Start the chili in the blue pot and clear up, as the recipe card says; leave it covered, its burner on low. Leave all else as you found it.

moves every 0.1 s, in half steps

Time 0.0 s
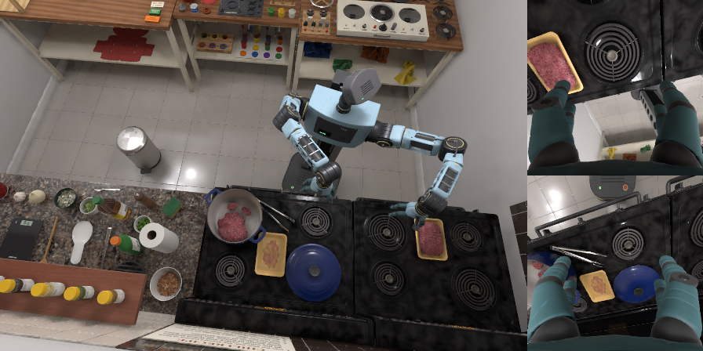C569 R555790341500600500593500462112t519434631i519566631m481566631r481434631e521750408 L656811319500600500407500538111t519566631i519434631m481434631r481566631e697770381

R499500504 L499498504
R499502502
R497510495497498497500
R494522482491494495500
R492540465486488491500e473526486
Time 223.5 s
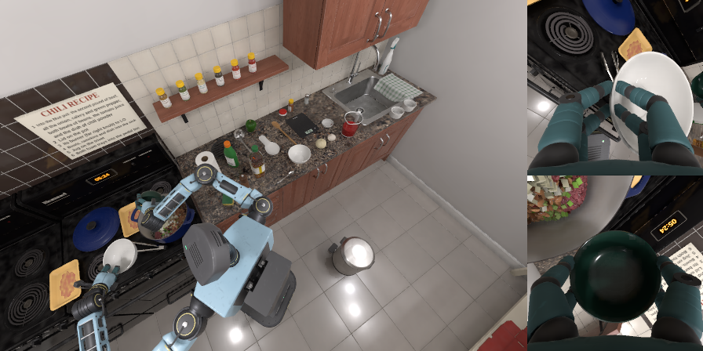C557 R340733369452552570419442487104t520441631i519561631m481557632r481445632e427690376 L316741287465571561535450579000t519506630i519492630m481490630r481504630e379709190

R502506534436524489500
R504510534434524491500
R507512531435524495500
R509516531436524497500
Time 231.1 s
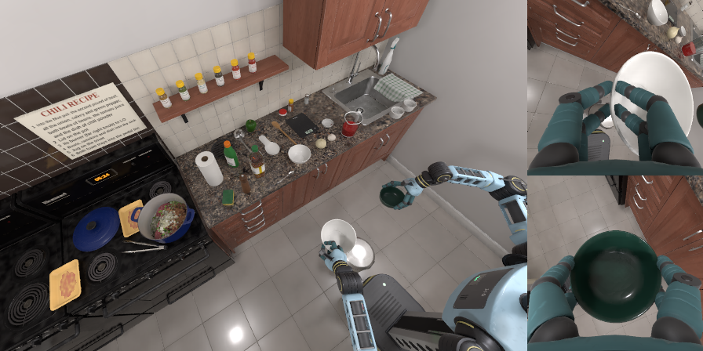C557 R647742370447584490486503599104t520441631i519561631m481557632r481445632e750713360 L559741311493571570565450558000t519506630i519492630m481490630r481504630e576709197

B497427479
B497426478
B496426478
L504496499 B497426479
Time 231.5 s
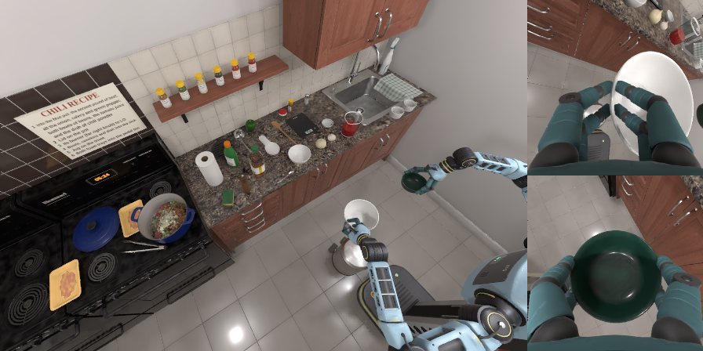C557 R680742389446584494492503600104t520441631i519561631m481557632r481445632e783713373 L589741336497571570568450554000t519506630i519492630m481490630r481504630e599709221

B497426479
B497428479
B497431480
B497435481
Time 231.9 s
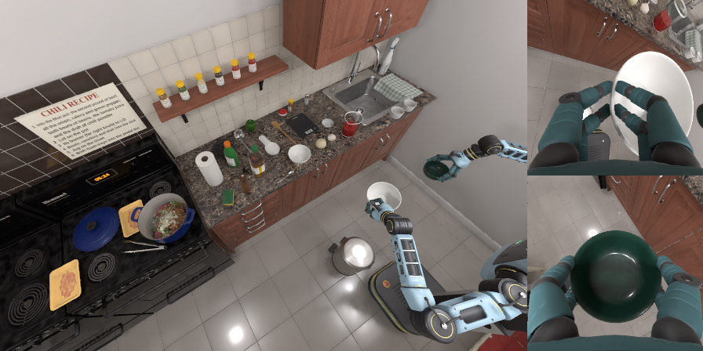C557 R714742406446584497498503600104t520441631i519561631m481557632r481445632e815713384 L620741359501571570571450549000t519506630i519492630m481490630r481504630e623709243

B497438482
B498443484
B499448486
B499454487
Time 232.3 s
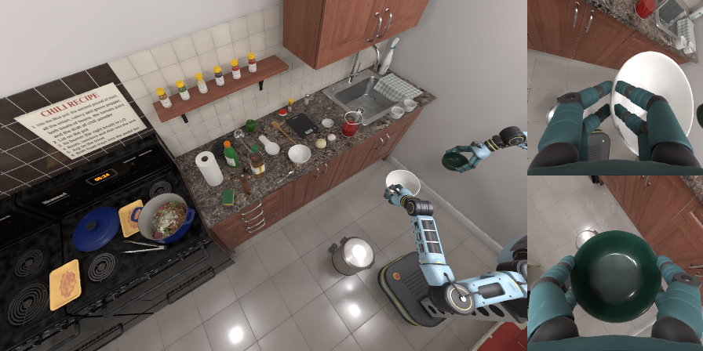C557 R742742418445584499503503600104t520441631i519561631m481557632r481445632e842713392 L646740375505571570573450546000t519506630i519492630m481490630r481504630e643709260

B498460488
B499467490
B499474492
B499482495
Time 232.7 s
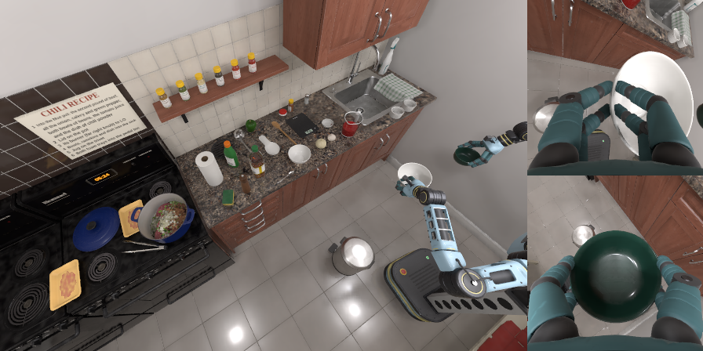C557 R760742425445584501506503600104t520441631i519561631m481557632r481445632e858713395 L662740385507571570575450544000t519506630i519492630m481490630r481504630e656709270

B499489497
B501496499
B504499500
B508500501
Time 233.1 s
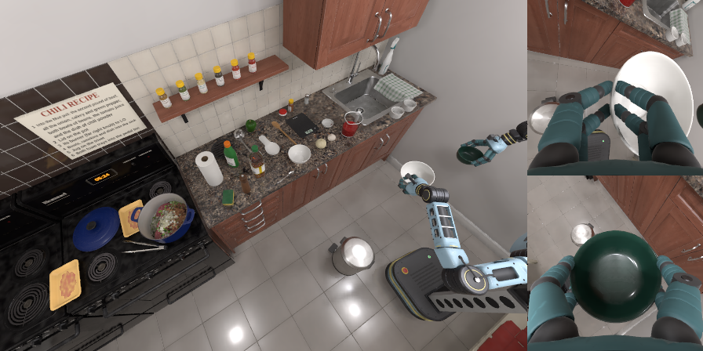C557 R762742426446584501506503600104t520441631i519561631m481557632r481445632e861713396 L664740387507571570575450543000t519506630i519492630m481490630r481504630e658709272

B513500502
B518500502
B523499502
B528499503
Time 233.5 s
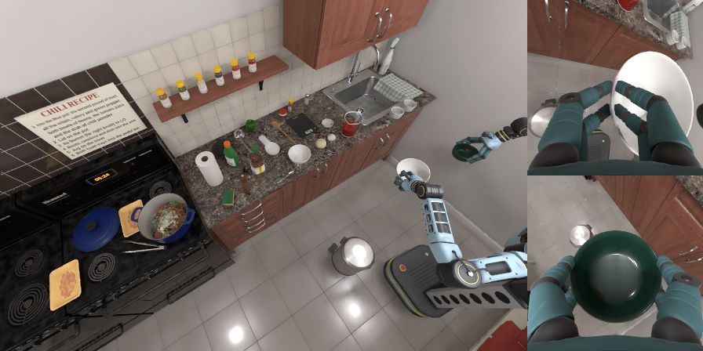C557 R759742432446584501506503600104t520441631i519561631m481557632r481445632e858713403 L661741392507571570575450544000t519506630i519492630m481490630r481504630e655709278

B533499504
B538500504
B542500505
B545500505
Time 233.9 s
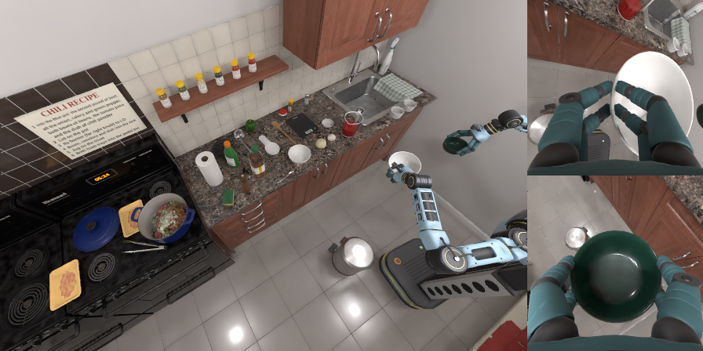C557 R752742444446584501505503600104t520441631i519561631m481557632r481445632e850713418 L655740403506571570574450544000t519506630i519492630m481490630r481504630e649709290

B548499506
B552499506
B555499506
B557499506
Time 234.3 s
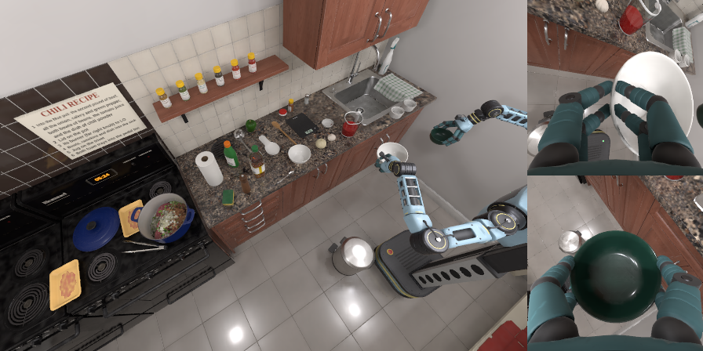C557 R740742464446584499503503600104t520441631i519561631m481557632r481445632e840713438 L643740422505571570573450546000t519506630i519492630m481490630r481504630e641709307

B559499506
B561499507
B563499507
B563499507
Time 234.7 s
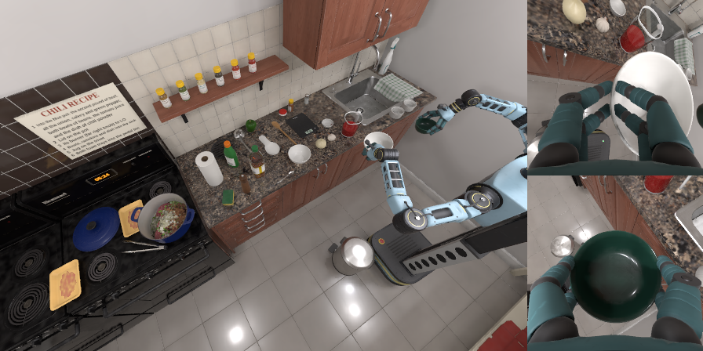C557 R728742484446584499501503600104t520441631i519561631m481557632r481445632e827713462 L632741439504571570573450547000t519506630i519492630m481490630r481504630e631709327

B563499507
B563499507
B563499507
B563500507
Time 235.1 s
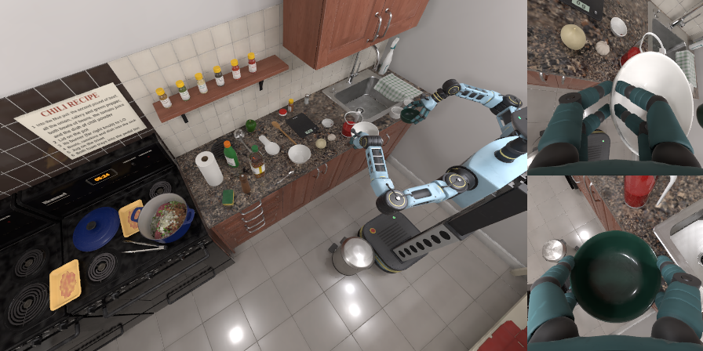C557 R712742509446584497499503600104t520441631i519561631m481557632r481445632e813713487 L617741463502571570572450549000t519506630i519492630m481490630r481504630e620709348

B561500507
B559499507
B557499507
B555499506
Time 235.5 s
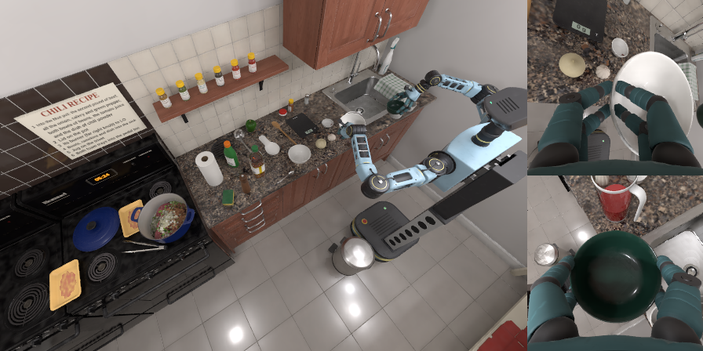C557 R698742530446584496497503600104t520441631i519561631m481557632r481445632e800713510 L604741482501571570570450550000t519506630i519492630m481490630r481504630e609709367

B552499506
B548499505
B545500505
B541500504
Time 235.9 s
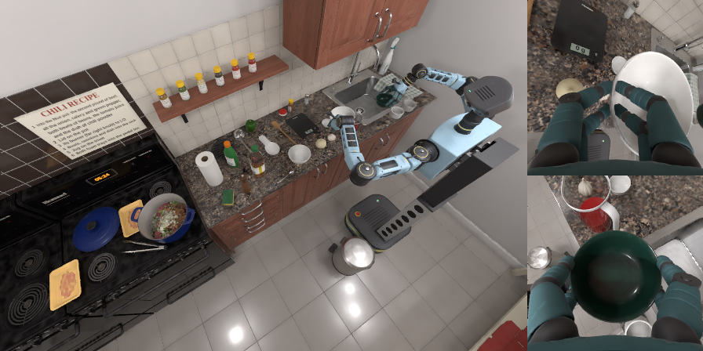C557 R686742548446584495496503600104t520441631i519561631m481557632r481445632e788713528 L593741498500571570570450551000t519506630i519492630m481490630r481504630e599709383

B537499504
B532499504
B528499504
B523500503
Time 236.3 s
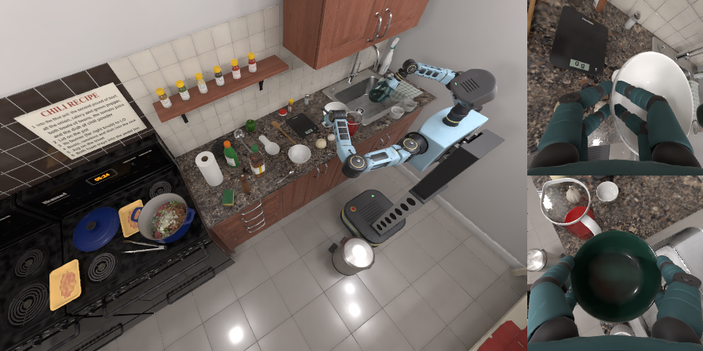C557 R678742559446584495494503600104t520441631i519561631m481557632r481445632e780712541 L585741508499571570569450552000t519506630i519492630m481490630r481504630e593709393

B518500502
B513500501
B508500501
hold
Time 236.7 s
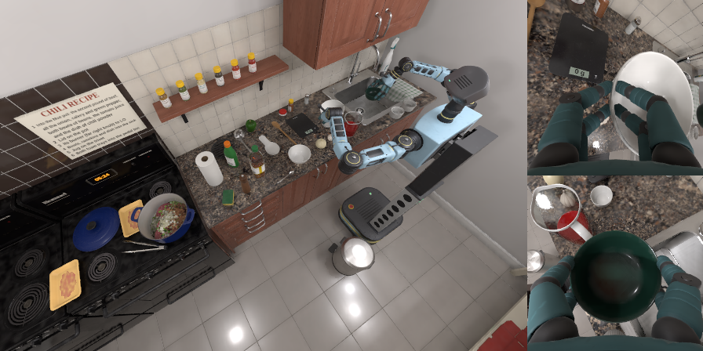C557 R674742564446584494494503600104t520441631i519561631m481557632r481445632e777712547 L582741513499571570569450552000t519506630i519492630m481490630r481504630e590709398

hold
hold
hold
hold
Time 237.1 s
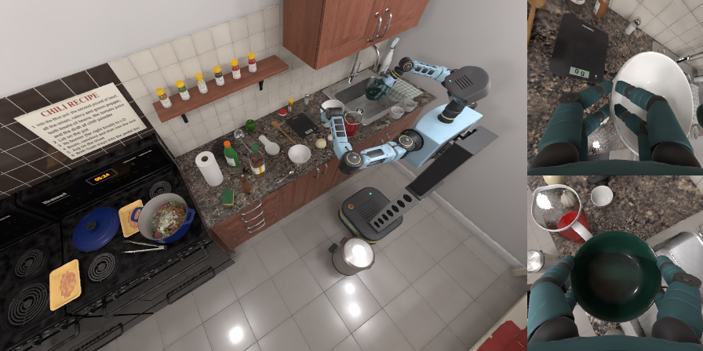C557 R674742564446584495494503600104t520441631i519561631m481557632r481445632e776713547 L582740512498571570569450552000t519506630i519492630m481490630r481504630e590709398

R515514492 L502496500500500500500
R532530480
R557558464500502500500
R575578453500504500500
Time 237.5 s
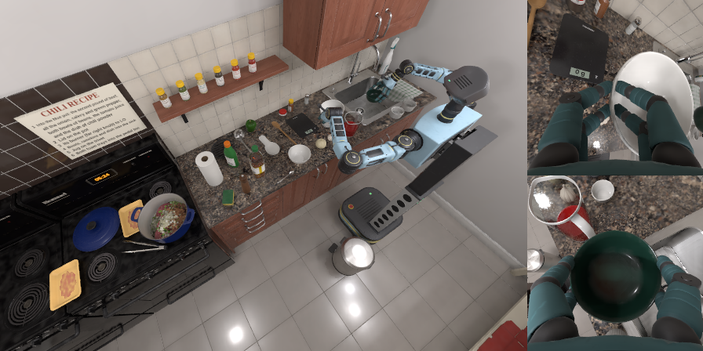C557 R678747561446584495494502600104t520441631i519561631m481557632r481445632e781714545 L582740513498572570569450552000t519506630i519492630m481490630r481504630e590709398

R586592447500506500500
R588598446
R586598447500504498500
R580600448500504498500
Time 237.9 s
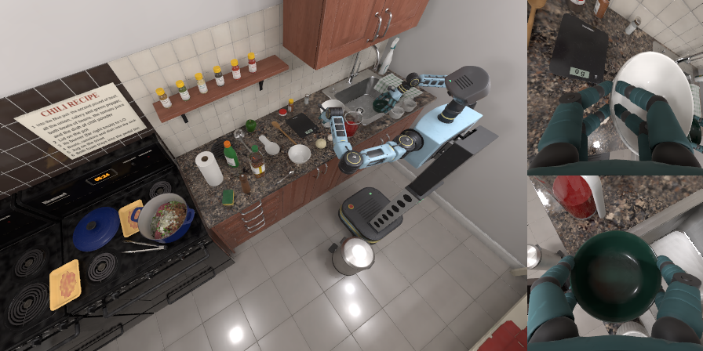C557 R692763553446584497497502600103t520441631i519561631m481557632r481445632e797717536 L582740513498571570569450552000t519506630i519492630m481490630r481504630e590709398

R560602459
R539600472498502499500
R520586487
R509566496
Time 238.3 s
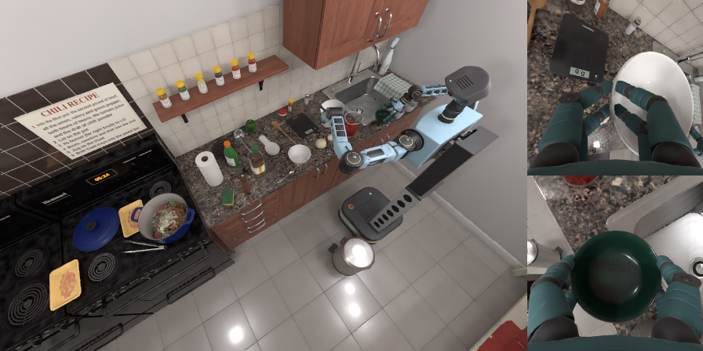C557 R700781547446584497499503600103t520441631i519561631m481557632r481445632e803718531 L582740512498571570569450553000t519506630i519492630m481490630r481504630e590709398

R504542499
R501526498t499525502i500459501m500462500r500537499
Rt500508502i500486503m500487502r500512502
Rt500499500i500501500m500501500r500499500
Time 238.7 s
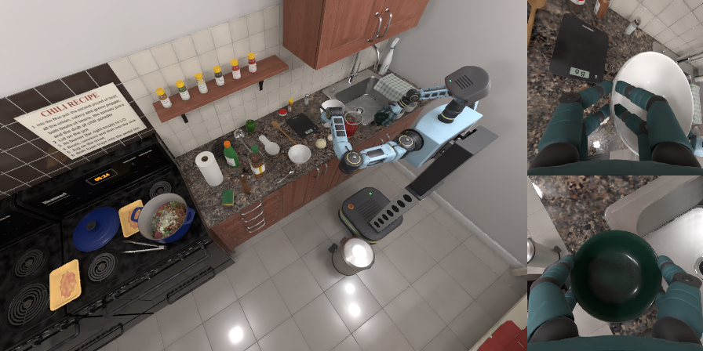C557 R701786547446584498499502600105t520441631i519562631m481558631r481445632e802720531 L582740512498571570569450552000t519506630i519492630m481490630r481504630e590709398

Rt500497500i500503500m500503500r500497500
Rt500495500i500504500m500504501r500495500
Rt499490497i500509497m500511498r500486497
Rt499490497i500509496r500485496
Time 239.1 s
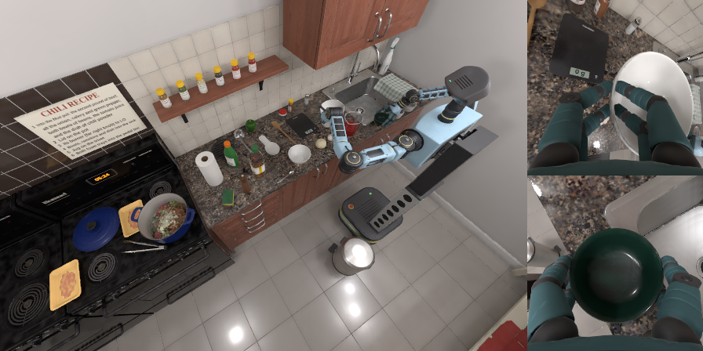C557 R700787547446584497499503600112t520434631i519568630m481564631r481438631e802720531 L582740513498572570569450553000t519506630i519492630m481490630r481504630e590709398

Rt499495498i500504498m500506498r500486496
Ri500499500r500496499
Rr500501500
Rt500501500r500504501
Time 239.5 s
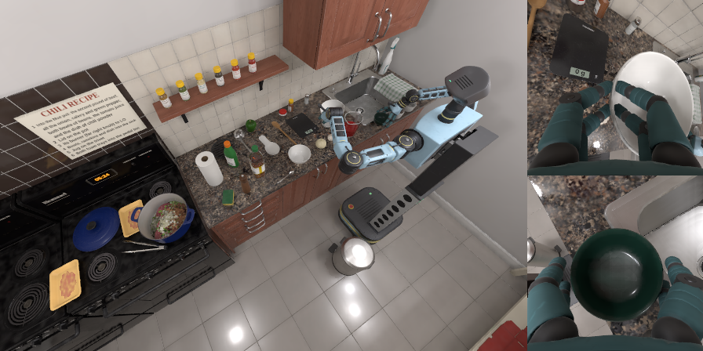C557 R700787547446584497499503600112t519429629i519571628m481570629r481427628e802720531 L582740512498571570569450553000t519506630i519492630m481490630r481504630e590709398

hold
hold
hold
R503488497 L515502519500502500500
R503474497 L531510542500506502500t500478486i500538467m500530480r500471480
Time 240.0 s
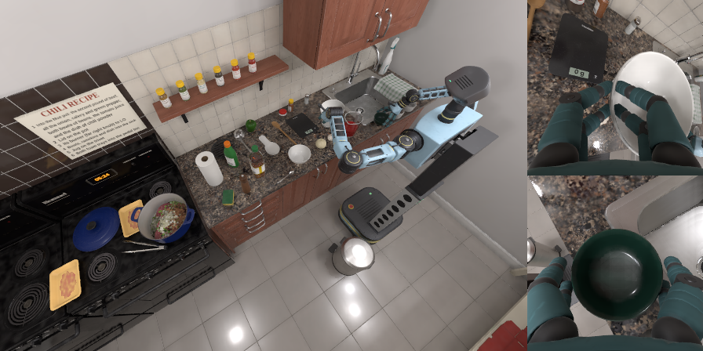C557 R701786547446584497499503600112t519430629i519571628m481570629r481430629e802720531 L583741514498572570570451552000t519506630i519492630m481490630r481504630e590709399

R503450497 L550522579499510502500
R504432499 L564532606497514505500
R501422498 L571538623495518505500
R501430498 L570542629496520507500
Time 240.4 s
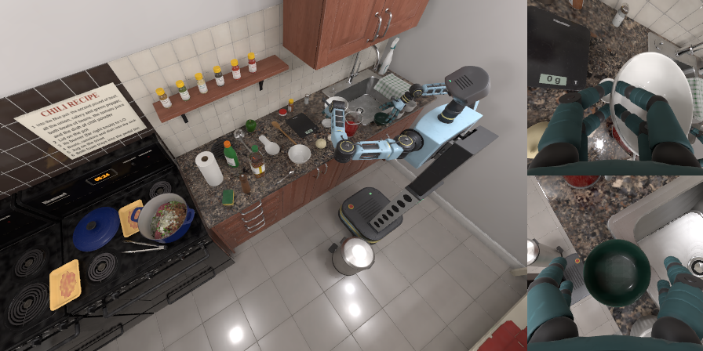C557 R701775547446584497499503600112t519430629i519571628m481570629r481430629e804717530 L593747532502574567575454547000t519506630i519492630m481490630r481504630e587710415

R501452498500500500500 L568544630496520507500e508508644
L565550626496520509500e522506643
R501492498 L565556624496518509500
L564562622496518509500
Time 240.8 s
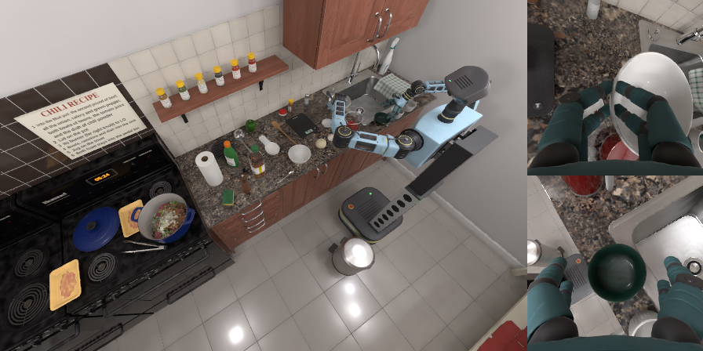C557 R701771547447585497499503600112t519430629i519571628m481570629r481430629e804716530 L604756554506577564583460540000t519506630i519492630m481490630r481504630e590711440

L566566620496516507500
L564570612496516507500
L552580590498512507500
L537590561499508504500
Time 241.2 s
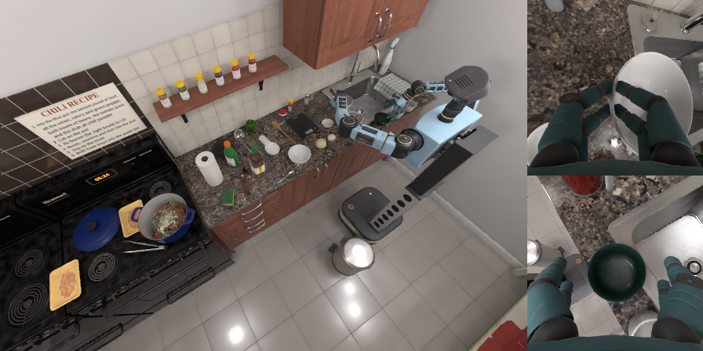C557 R701771547447584497499503600112t519430629i519571628m481570629r481430629e804716530 L614770573508579560588465533000t519506630i519492630m481490630r481504630e602716462

L520586530
L506572509
L500548498
L499530496t500482490i500531477m500524486r500478486
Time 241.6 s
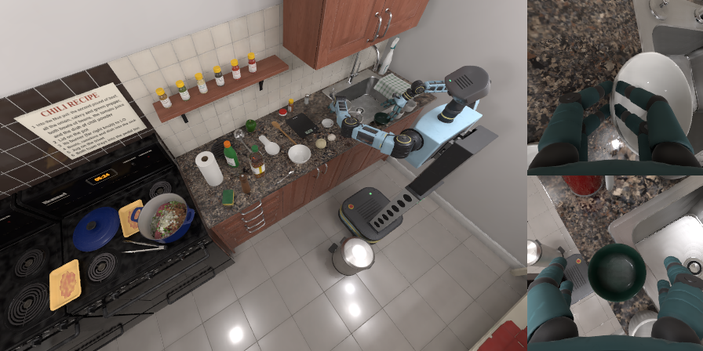C557 R701771547447584497499503600112t519430629i519571628m481570629r481430629e804716530 L615782576508579560588466532000t519506630i519492630m481490630r481504630e607723467

Lt500494497i500512494m500509496r500492496
L501504496t500501500i500499500m500499500r500501500
Lt500503500i500497500m500497500r500503500
Lt500505500i500495500m500496500r500505500
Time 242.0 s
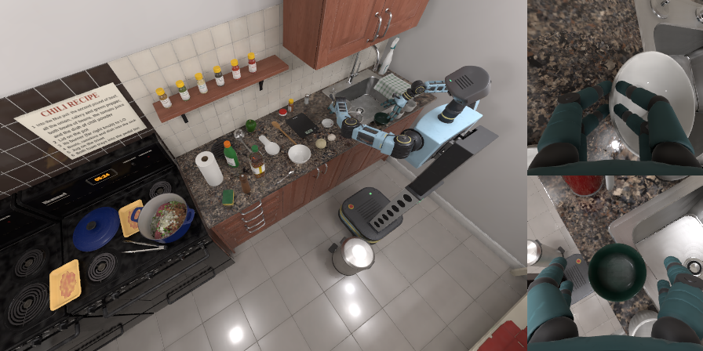C557 R701771547446584497499503600112t519430629i519571628m481570629r481430629e804716530 L616783576509579561588466532002t519508630i519490630m481487631r481506631e608724467

Lt500511500i500489500m500491500r500515500
Lt500510501i500492501m500491500r500513500
Lm500496500r500509500
Lt500502501
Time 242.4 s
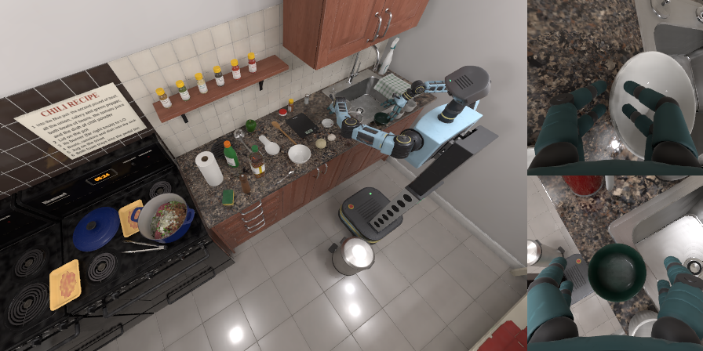C557 R701771547446584497499503600112t519430629i519571628m481570629r481430629e804716530 L616783576509579561588466532021t519519631i519481631m481480630r481519631e608724467

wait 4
Lm500501501
R499498496 L499498494
hold
L499498494
hold
